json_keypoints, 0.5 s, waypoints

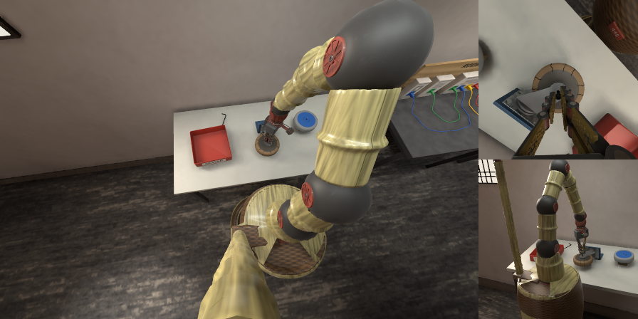R 451 11 945, 0 0 -100, -79 62 0, 11. Camera 34 190 1728, 36 -1 -93, -3 -100 0
{"arm": {"points": [450.5, 10.9, 1064.6, 463.0, 1.2, 944.7, 439.0, 20.1, 944.6]}}

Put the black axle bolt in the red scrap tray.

{"arm": {"points": [454.1, 20.5, 1146.4, 462.2, 14.4, 1026.4, 446.6, 26.8, 1026.4]}}
